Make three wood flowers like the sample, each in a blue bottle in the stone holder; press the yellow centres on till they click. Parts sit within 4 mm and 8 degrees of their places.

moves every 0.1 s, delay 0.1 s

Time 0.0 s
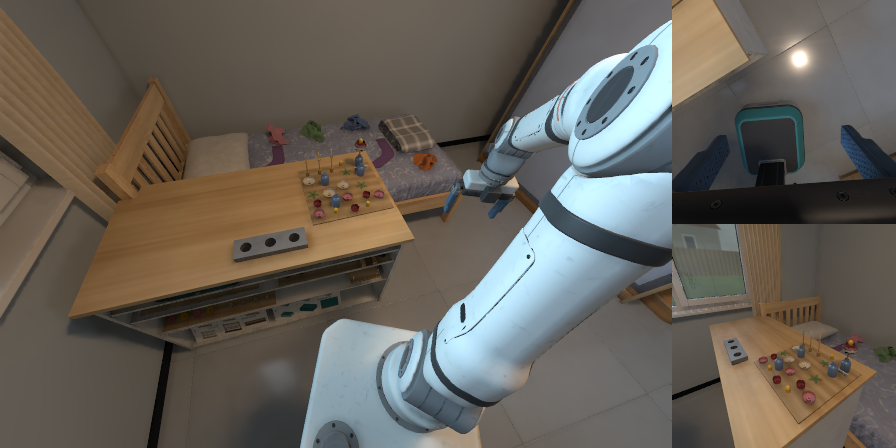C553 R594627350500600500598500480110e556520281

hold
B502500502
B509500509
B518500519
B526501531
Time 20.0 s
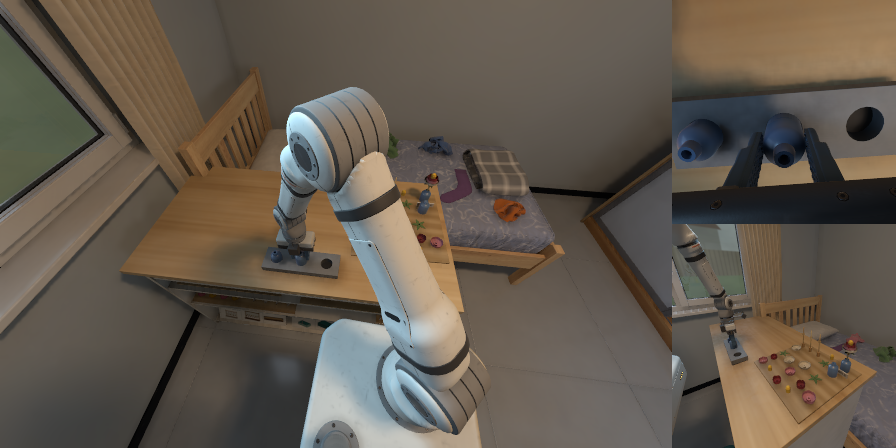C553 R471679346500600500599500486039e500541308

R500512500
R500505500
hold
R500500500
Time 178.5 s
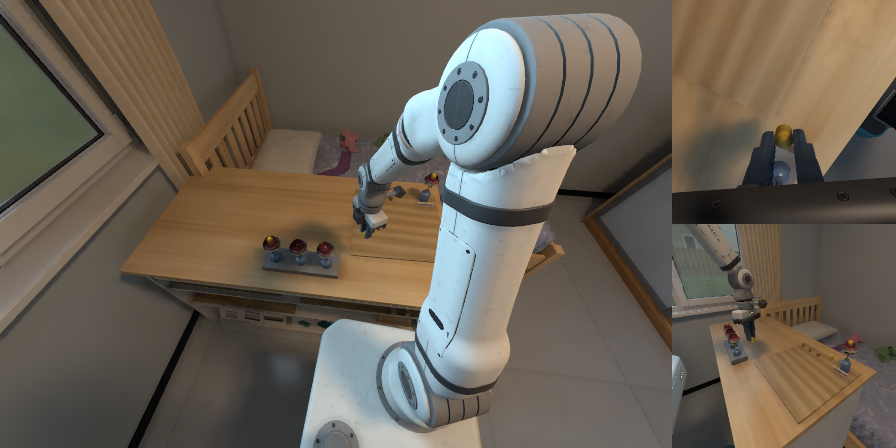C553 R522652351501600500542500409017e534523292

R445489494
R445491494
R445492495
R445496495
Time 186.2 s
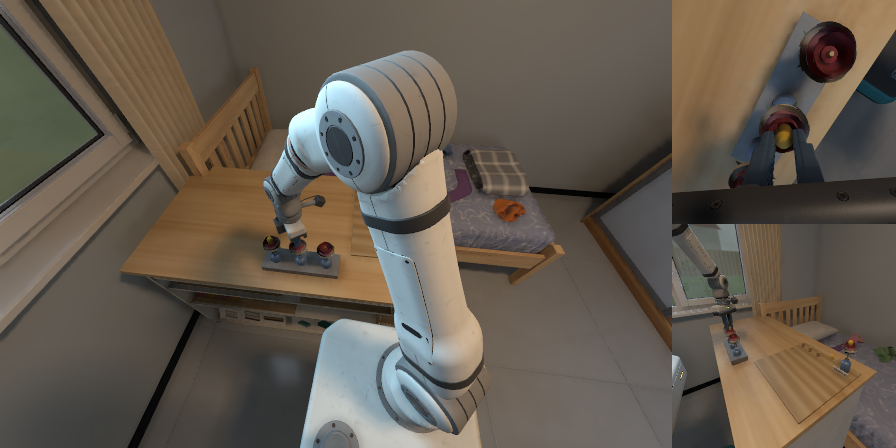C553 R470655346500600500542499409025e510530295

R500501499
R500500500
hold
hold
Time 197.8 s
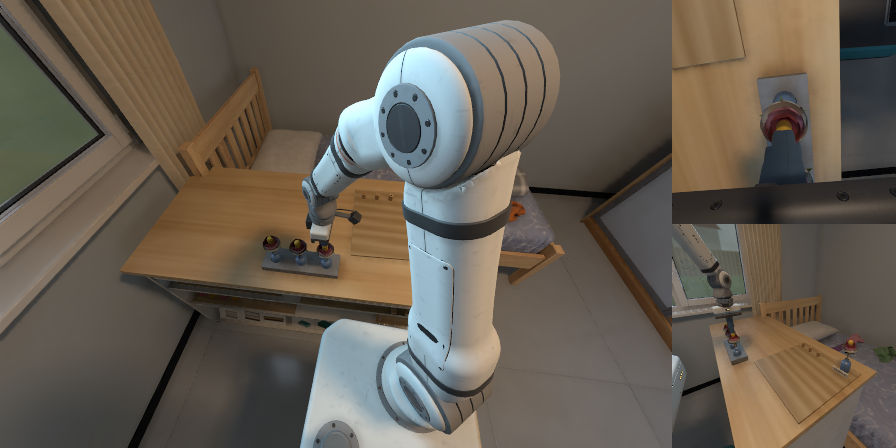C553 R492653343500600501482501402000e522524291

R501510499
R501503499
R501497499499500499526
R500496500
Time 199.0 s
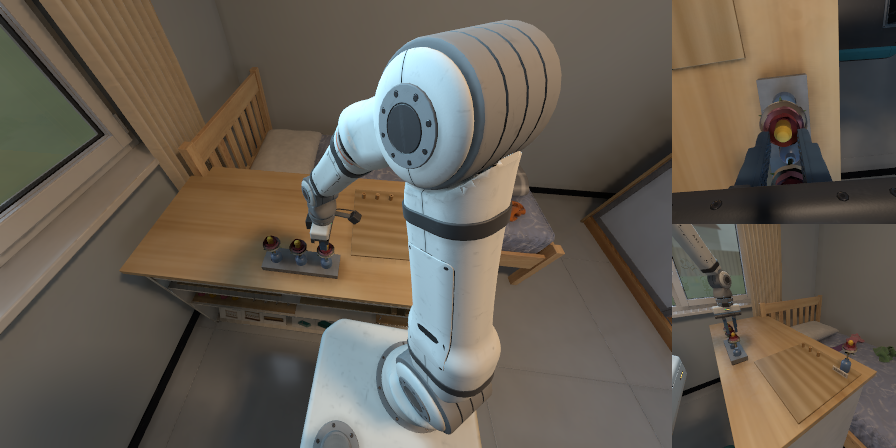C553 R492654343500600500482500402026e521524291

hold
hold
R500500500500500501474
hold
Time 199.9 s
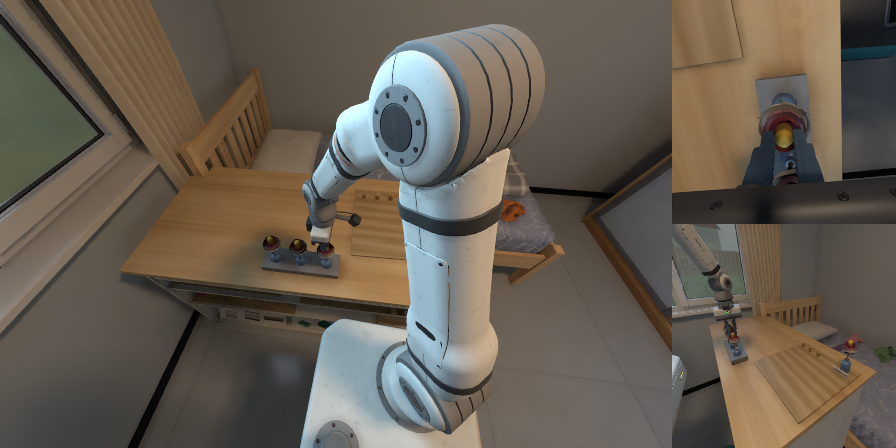C553 R492655343500600500482500402017e521525292

R500496500
R500494500
hold
hold
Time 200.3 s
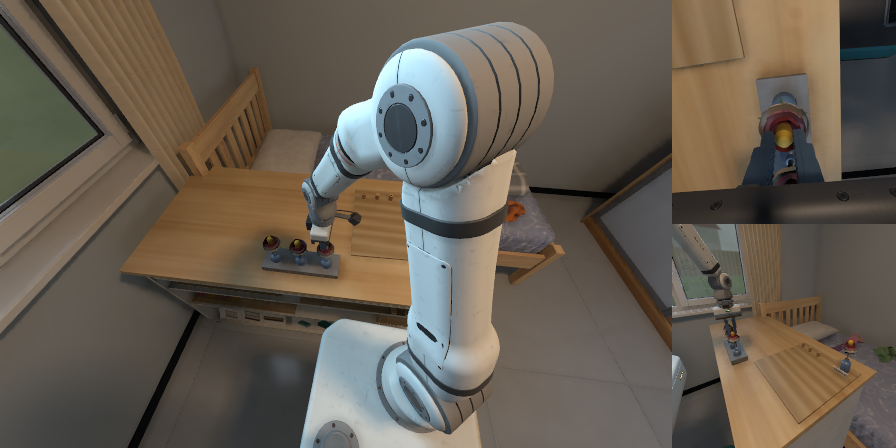C553 R492654343500600500482500402017e522524291

R500500500
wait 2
R500502500
R500505500500500500511
R500505499
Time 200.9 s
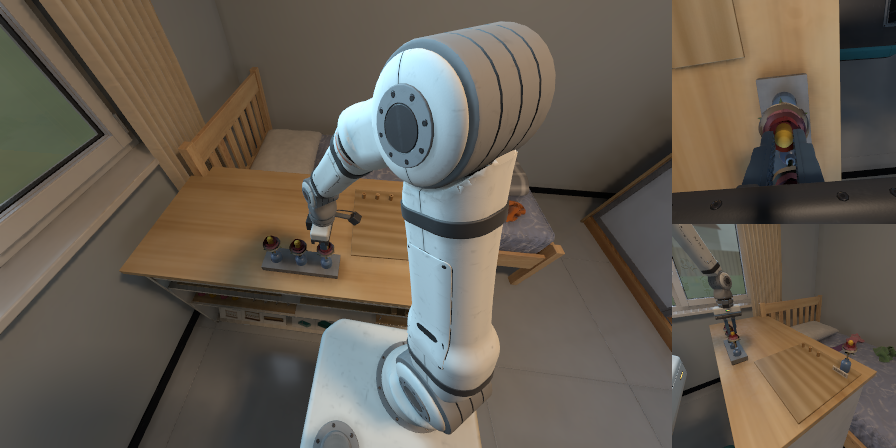C553 R492654343500600500482500402017e521524291

hold
hold
hold
hold
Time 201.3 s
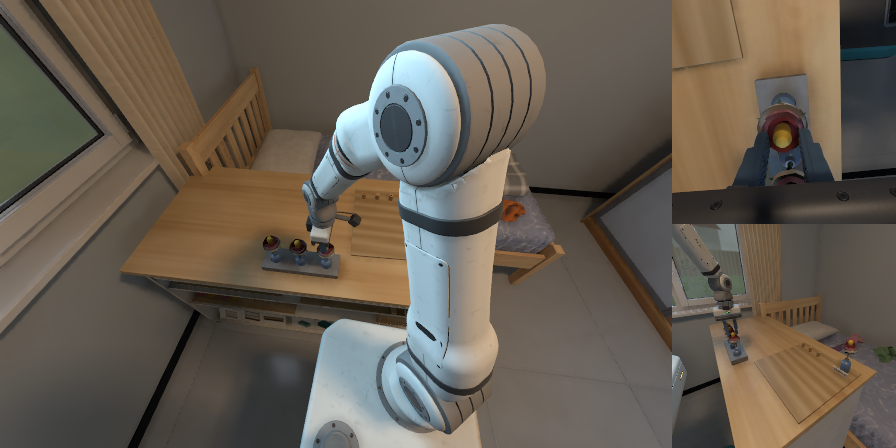C553 R492655342500600500482500402028e521525292

R500490500500500500540
R501479498500500500540
R505469492500500500540
R509464486500500500540
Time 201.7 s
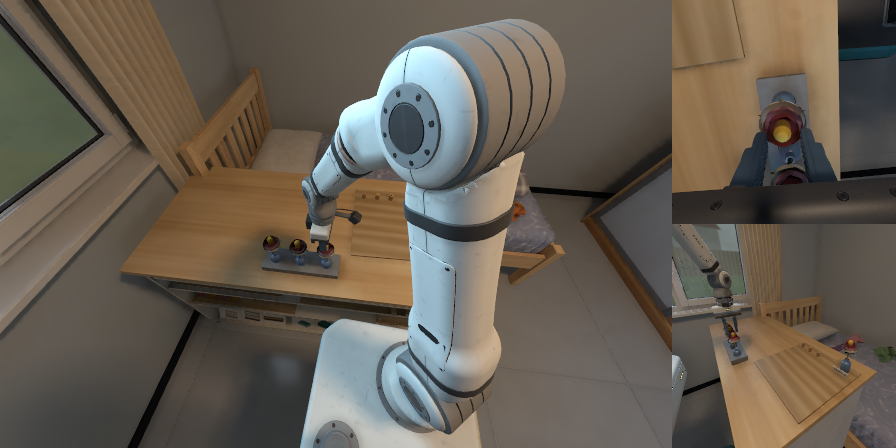C553 R493649342500600500482500402041e525522285

R511462482500500500540
R511463481500500500540
R510471484499500500540
R508481487499500499538
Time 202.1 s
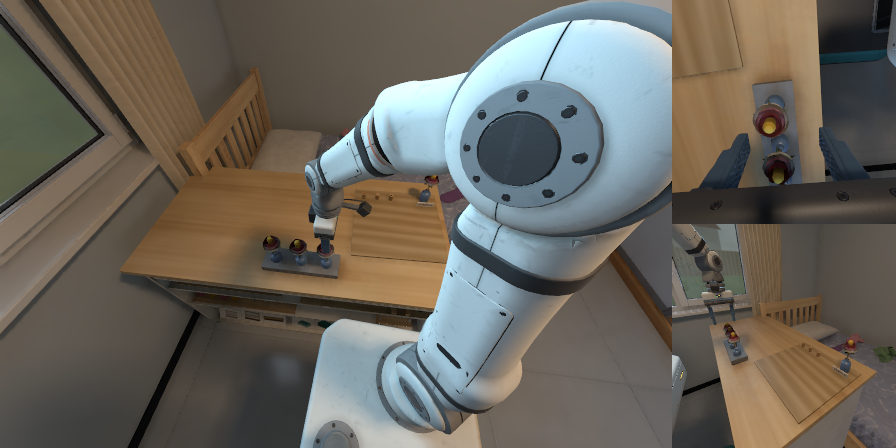C553 R497634334499600501482501402077e533517270

R504490493
R501497498500500500500
hold
hold
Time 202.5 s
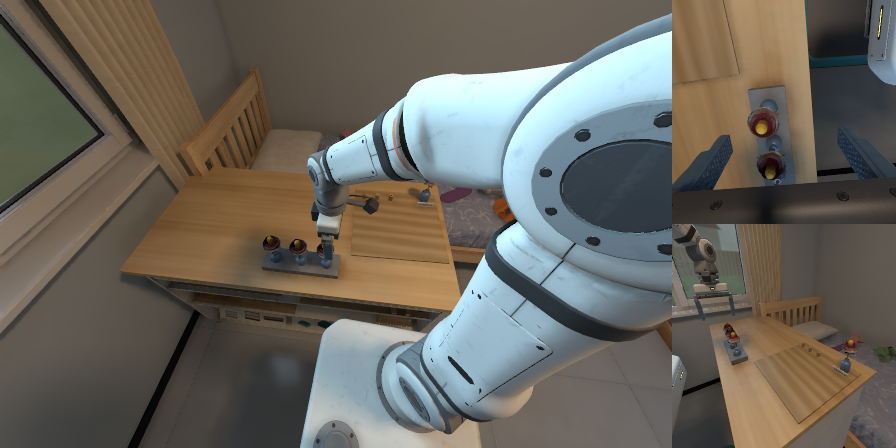C553 R499630332500600500482500402110e535516267

hold
hold
hold
hold
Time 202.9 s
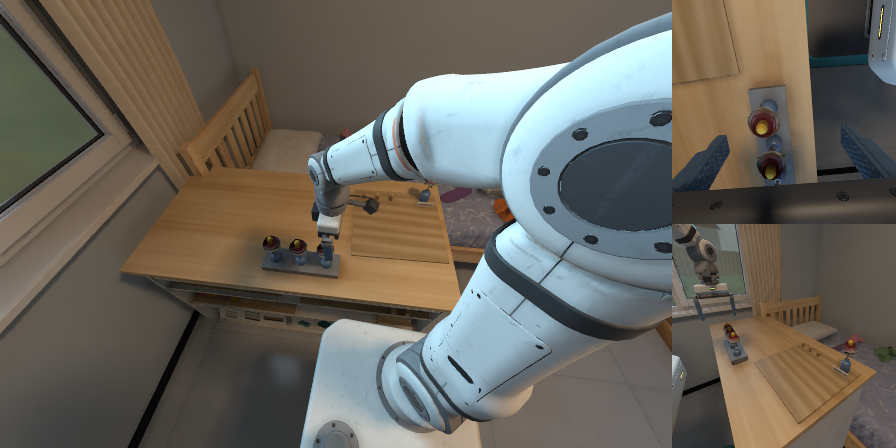C553 R499630332500600500482500402110e535516267

hold
hold
hold
hold
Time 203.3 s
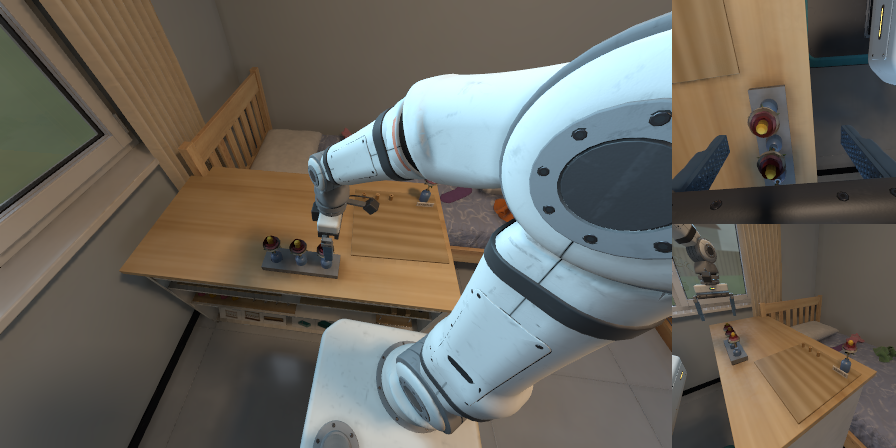C553 R499630332500600500482500402110e535516267

done
